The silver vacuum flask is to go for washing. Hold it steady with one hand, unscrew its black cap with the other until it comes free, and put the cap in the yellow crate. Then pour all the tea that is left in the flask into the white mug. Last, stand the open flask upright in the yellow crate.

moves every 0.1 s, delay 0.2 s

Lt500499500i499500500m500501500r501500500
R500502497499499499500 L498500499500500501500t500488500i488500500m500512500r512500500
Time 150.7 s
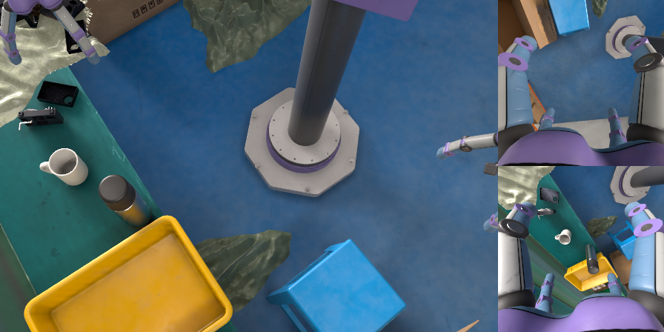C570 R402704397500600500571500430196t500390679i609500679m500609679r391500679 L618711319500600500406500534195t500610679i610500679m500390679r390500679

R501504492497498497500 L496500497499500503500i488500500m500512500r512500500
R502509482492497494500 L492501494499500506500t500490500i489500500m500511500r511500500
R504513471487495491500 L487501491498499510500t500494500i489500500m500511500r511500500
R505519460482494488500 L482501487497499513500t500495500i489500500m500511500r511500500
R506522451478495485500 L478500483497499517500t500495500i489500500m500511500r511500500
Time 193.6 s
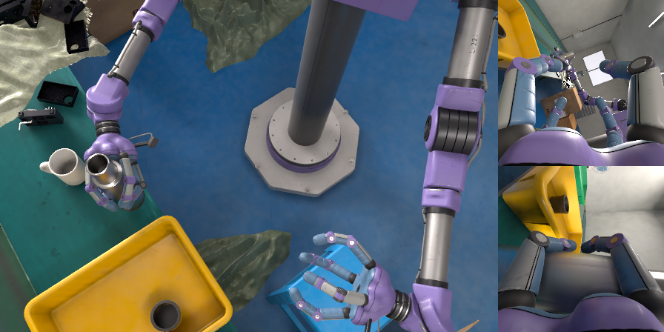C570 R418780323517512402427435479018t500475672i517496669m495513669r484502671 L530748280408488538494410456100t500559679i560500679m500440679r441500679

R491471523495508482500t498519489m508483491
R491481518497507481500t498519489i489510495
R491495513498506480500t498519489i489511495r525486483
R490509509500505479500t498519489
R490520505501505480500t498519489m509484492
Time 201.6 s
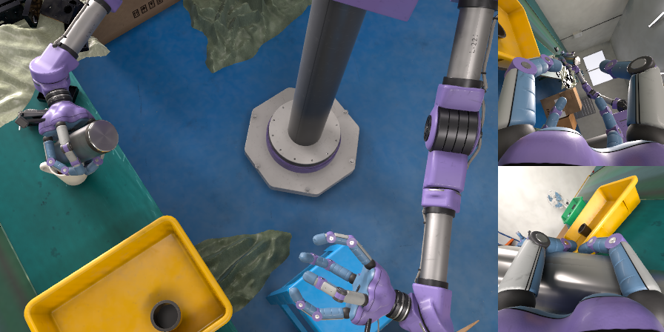C570 R398775341536518409500598519018t500476672i513494665m495513669r484503670 L529748280408488538494410456100t500559679i560500679m500440679r441500679

hold
hold
hold
hold
hold
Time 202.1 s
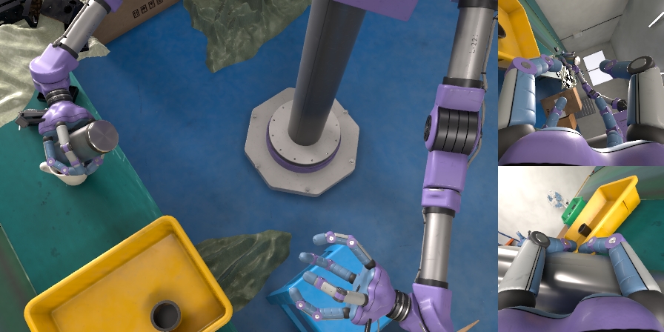C570 R398775341536518409500598519018t500476672i513494665m495513669r484503670 L529748280408488538494410456100t500559679i560500679m500440679r441500679

hold
hold
hold
hold
hold
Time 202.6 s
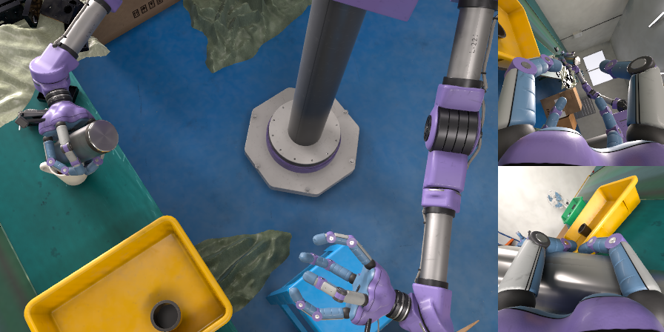C570 R398775341536518409500598519018t500476672i513494665m495513669r484503670 L529748280408488538494410456100t500559679i560500679m500440679r441500679

hold
hold
hold
hold
hold
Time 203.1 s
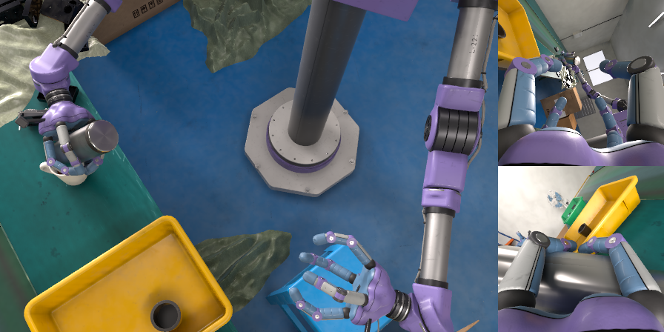C570 R398775341536518409500598519018t500476672i513494665m495513669r484503670 L529748280408488538494410456100t500559679i560500679m500440679r441500679

hold
hold
hold
hold
hold
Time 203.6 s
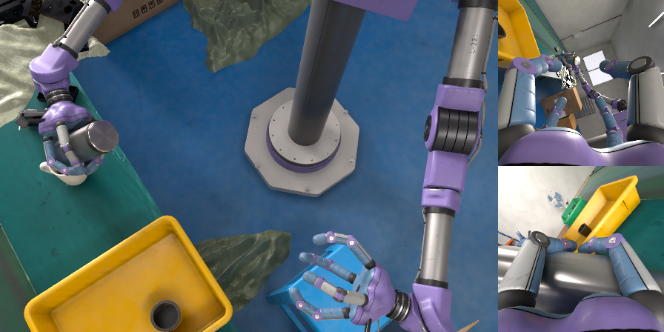C570 R398775341536518409500598519018t500476672i513494665m495513669r484503670 L529748280408488538494410456100t500559679i560500679m500440679r441500679

hold
hold
hold
hold
hold
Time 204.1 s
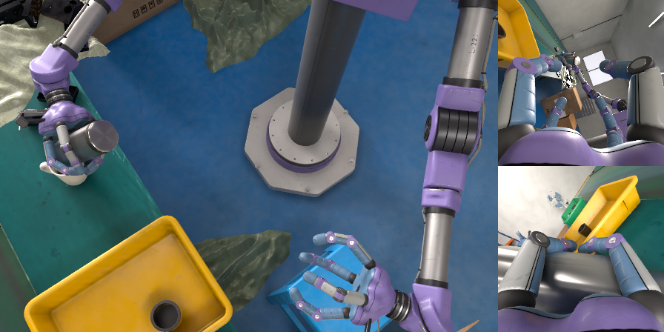C570 R398775341536518409500598519018t500476672i513494665m495513669r484503670 L529748280408488538494410456100t500559679i560500679m500440679r441500679

hold
R502501500500501503500
R506503500499502507500
R510508500498504513500
R512514499497505519500
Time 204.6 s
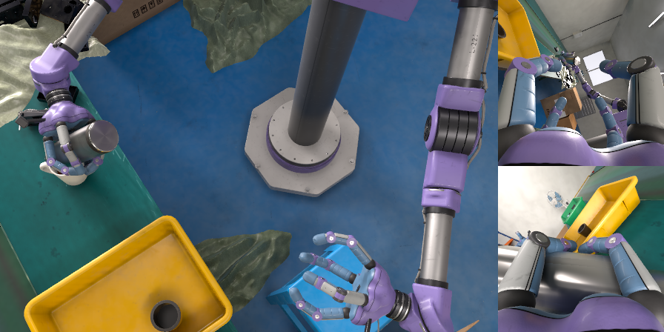C570 R398775341536518408498598519018t500476672i513494665m495513669r484503670 L529748280408488538494410456100t500559679i560500679m500440679r441500679

R514517498497505522500
R515518497496504523500
R515519497496504524500
R514520498496503524500
R511521498496503524500
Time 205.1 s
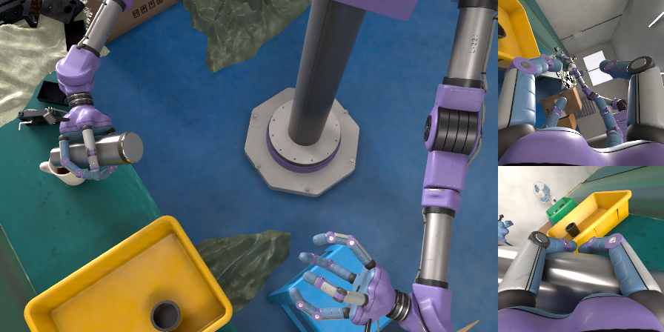C570 R404782340522522405467593514018t500476672i513494665m495513669r484503670 L530748280408488538494410456100t500559679i560500679m500440679r441500679

R508521497495502524500
R507517495494501524500
R506510492494500525500
R506498485493499527500
R507486477492497527500
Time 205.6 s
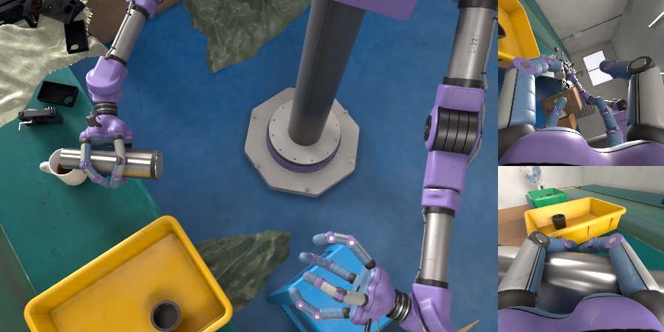C570 R409793338508518402429570507018t500476672i513494665m495513669r484503670 L529748280408488538494410456100t500559679i560500679m500440679r441500679

R508475470491497519500
R510469465492497507500
R512468463494496489500
R514470461496495479500
R515473459496496489500
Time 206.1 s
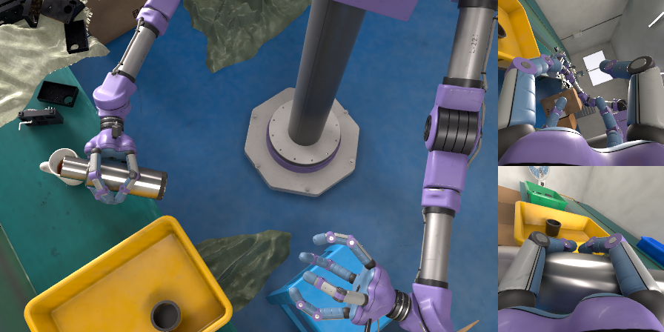C570 R413784325507505400409540495018t500476672i513494665m495513669r484503670 L529748280408488538494410456100t500559679i560500679m500440679r441500679

R516476457494497507500
R516480455493498523500
R516484454494498532500
R518492453496497535500
R521500454498495536500
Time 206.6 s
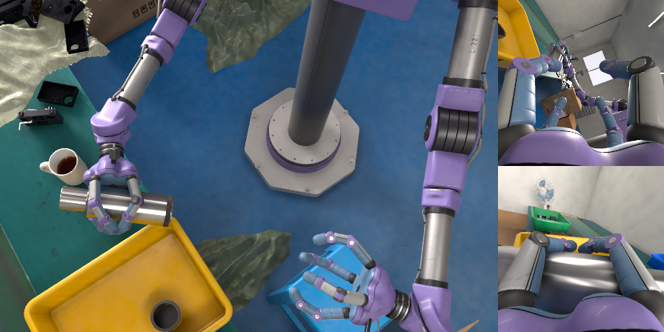C570 R421770302515494401410540484018t500476672i513494665m495513669r484503670 L529748280408488538494410456100t500559679i560500679m500440679r441500679

R524509457499493540500
R527515461500491544500
R529522466500489542500
R530525471501488538500
R526527478502489530500
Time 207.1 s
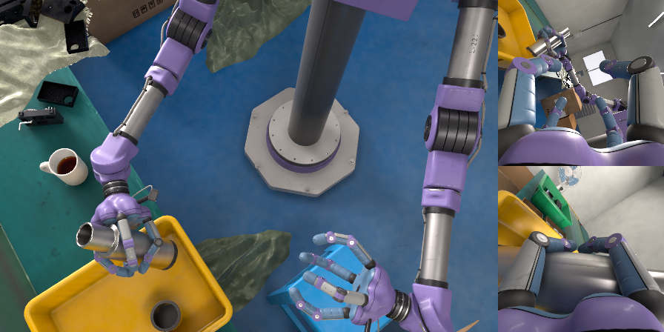C570 R434772279528502404409470473018t500476672i513494665m495513669r484503670 L529748280408488538494410456100t500559679i560500679m500440679r441500679

R521526484503492521500
R514524490503495512500
R508519494502497506500
R503514498502498503500
R500510499
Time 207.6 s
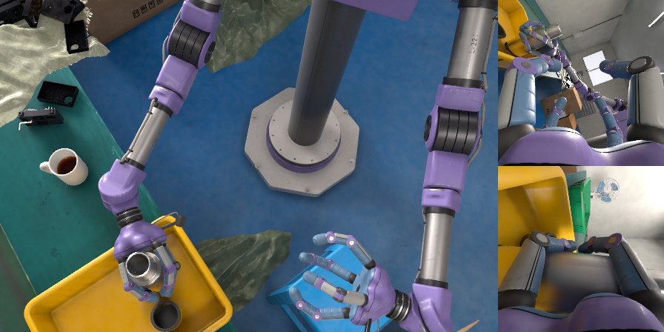C570 R447786268539518410439432460018t500476672i513494665m495513669r484503670 L529748280408488538494410456100t500559679i560500679m500440679r441500679

R499507500 L500500500
R500504500
hold
hold
hold
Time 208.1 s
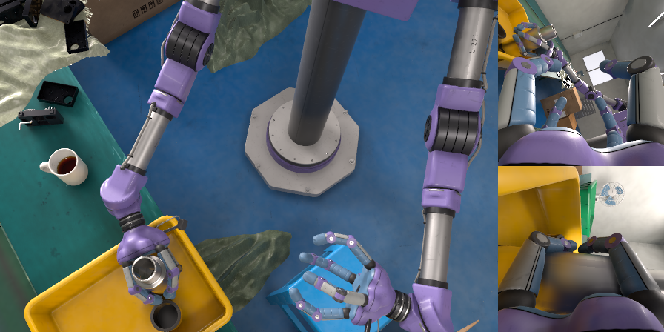C570 R448791267540520411441431458018t500476672i513494665m495513669r484503670 L529748279408488538494410456100t500559679i560500679m500440679r441500679

hold
hold
R499501500
R499502500
R500503500
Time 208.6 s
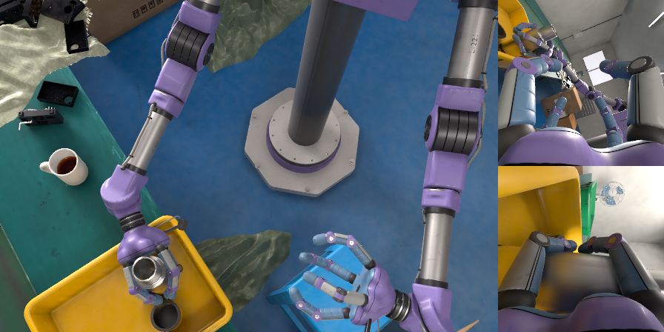C570 R448792267540520411441431458018t500476672i513494665m495513669r484503670 L529748279408488538494410456100t500559679i560500679m500440679r441500679

R500499500
hold
hold
hold
hold
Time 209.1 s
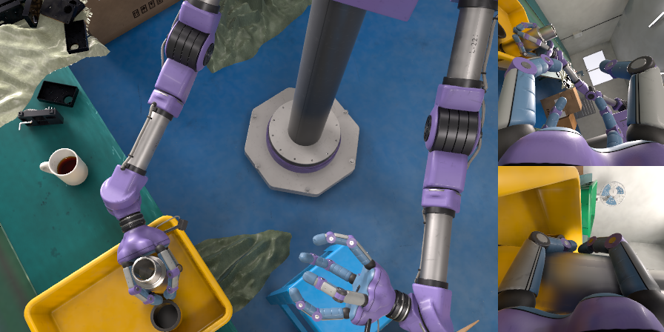C570 R448792267540521411441431458018t500476672i513494665m495513669r484503670 L529748279408488538494411456100t500559679i560500679m500440679r441500679

hold
hold
Rt500516491i486507493
R500500500
hold
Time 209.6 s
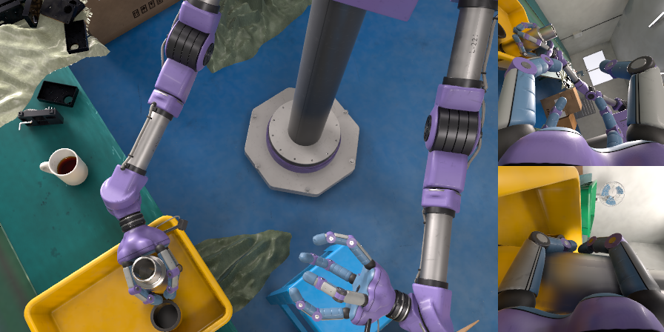C570 R448791267540520411441431458018t500476672i513494665m495513669r484503670 L529748279408488538494410456100t500559679i560500679m500440679r441500679

hold
hold
hold
hold
hold
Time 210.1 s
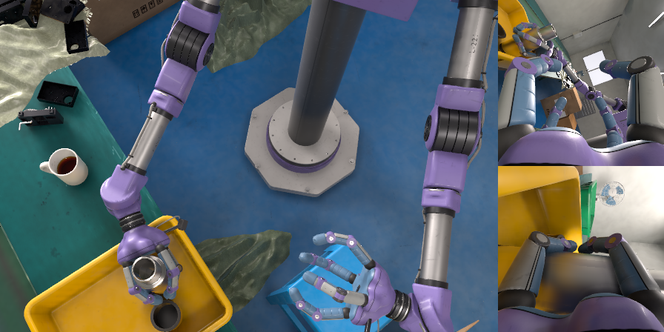C570 R448792267540520411441431458018t500476672i513494665m495513669r484503670 L529748279408488538494410456100t500559679i560500679m500440679r441500679

hold
hold
hold
hold
hold
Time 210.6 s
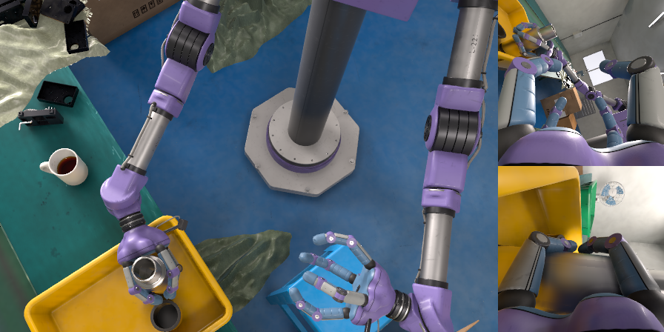C570 R448792267540520411441431458018t500476672i513494665m495513669r484503670 L529748279408488538494410456100t500559679i560500679m500440679r441500679

hold
hold
hold
hold
hold
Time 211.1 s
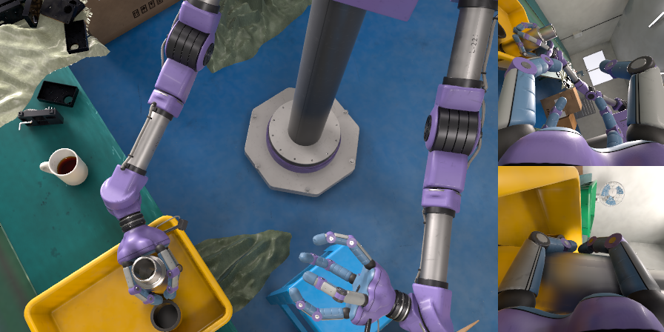C570 R448792267540520411441431458018t500476672i513494665m495513669r484503670 L529748279408488538494410456100t500559679i560500679m500440679r441500679

hold
hold
hold
hold
hold
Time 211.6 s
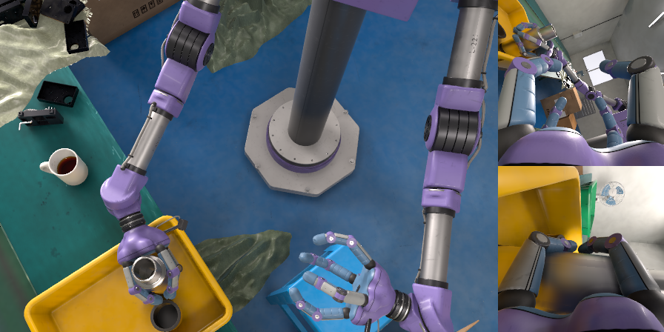C570 R448792267540520411441431458018t500476672i513494665m495513669r484503670 L529748279408488538494410456100t500559679i560500679m500440679r441500679

hold
hold
hold
hold
R500499500t500513494i488504494m504483490r521498488
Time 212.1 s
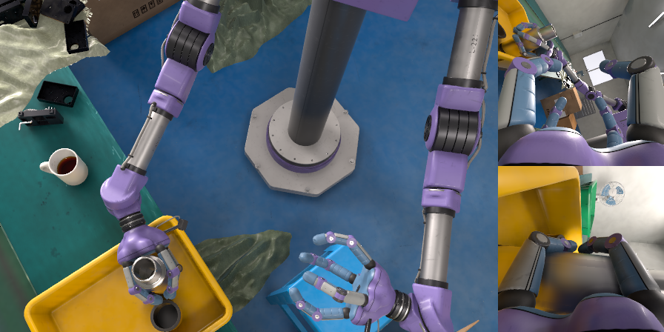C570 R448792267540520411441431458018t500476672i513494665m495513669r484503670 L529748279408488538494410456100t500559679i560500679m500440679r441500679

R500499500500500500500t500505498i495502498m502493497r508499496
R499498500t500499500i501500500m500501500r499500500
R499497501t500498500i503501501m500502500r498500500
R499494502t500497500i504502501m501503500r497499500
R498490504t500480503i523504508m504526505r476498505
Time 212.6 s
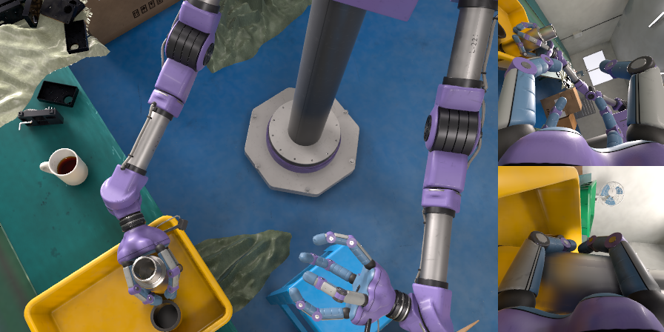C570 R448791268540520411441431458022t500474673i514492666m493515670r482504671 L529748279408488538494410456100t500559679i560500679m500440679r441500679

R495482510t500463504i546505510m505547507r455496506
R492477519t500454503i565506507m507562504r448497505
R488474529t500460502i550505504m504547503r456498503
R484473536t500480501i525503501m501525501r475500501
R482475542499500500500m500507501r489500500
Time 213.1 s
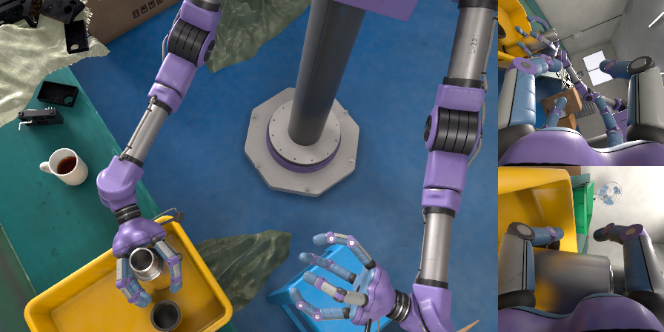C570 R446784272540521411441431458105t500436678i560497678m498560678r441501678 L529748279408488538494410456100t500559679i560500679m500440679r441500679

R481478544
R481481545
R481482543
R483484538
R485485531
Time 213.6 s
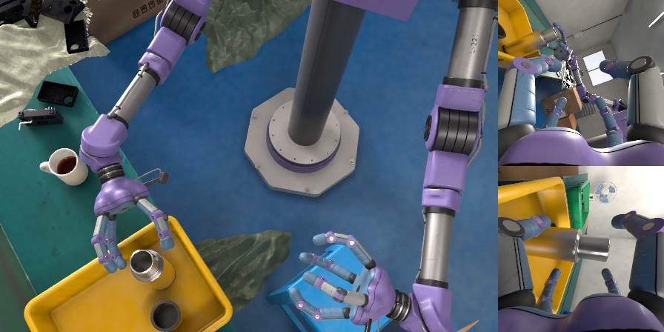C570 R436771294539521410441430459149t500416679i585500678m500584679r416500679 L530748279408488538494410456100t500559679i560500679m500440679r441500679

R490490522
R494494513
R497497505
hold
hold
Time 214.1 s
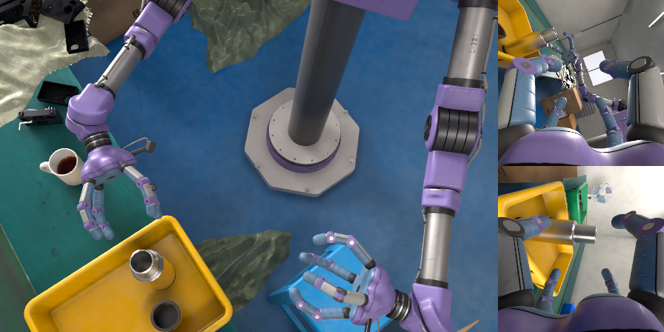C570 R430764308539520410441430459149t500416679i585500678m500584679r416500679 L529748280408488538494410456100t500559679i560500679m500440679r441500679

hold
hold
R500500501
hold
hold
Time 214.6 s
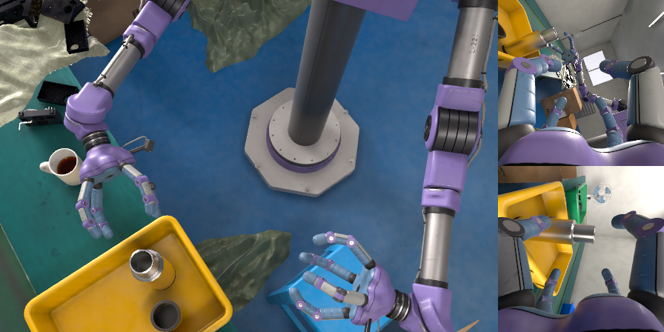C570 R430764309539520410441430459149t500416679i585500678m500584679r416500679 L529748280408488538494410456100t500559679i560500679m500440679r441500679

hold
hold
hold
hold
hold
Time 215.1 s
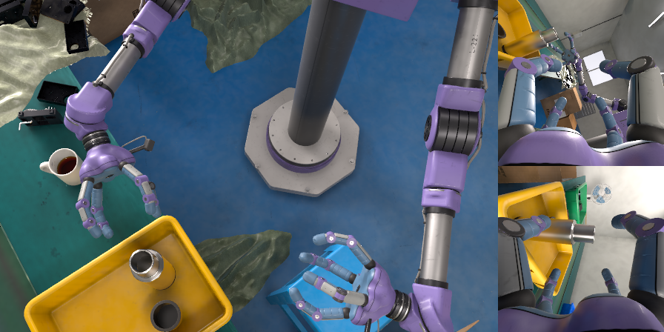C570 R430764309539520410441430459149t500416679i585500678m500584679r416500679 L529748280408488538494410456100t500559679i560500679m500440679r441500679

hold
hold
hold
hold
hold
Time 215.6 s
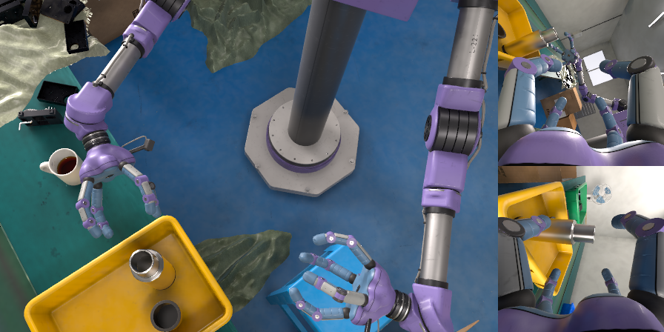C570 R430764309539520410441430459149t500416679i585500678m500584679r416500679 L529748279408488538494410456100t500559679i560500679m500440679r441500679

hold
hold
hold
hold
hold
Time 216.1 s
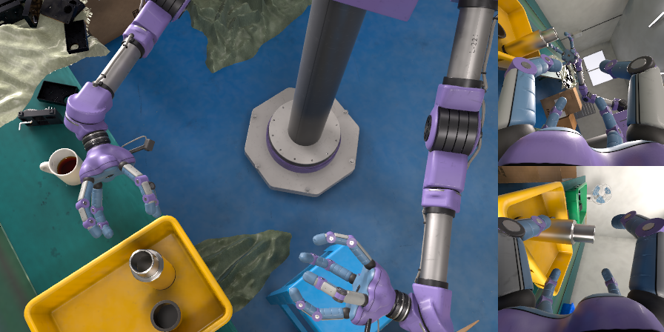C570 R430764309539520410441430459149t500416679i585500678m500584679r416500679 L529748279408488538494410456100t500559679i560500679m500440679r441500679

done
